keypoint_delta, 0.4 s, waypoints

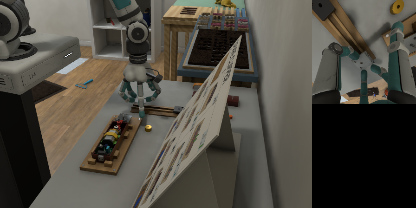R -60 527 947, 0 100 0, -98 0 18, 39, tips 0 -31 133, 98 -31 142, 15 21 132, -15 21 132, -97 -31 142. Base. Camera 1364, 0 50 87, 100 0 0

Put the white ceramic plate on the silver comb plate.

R501481500482501490520501511t500504497i504499497m500497499r501498499l495499496
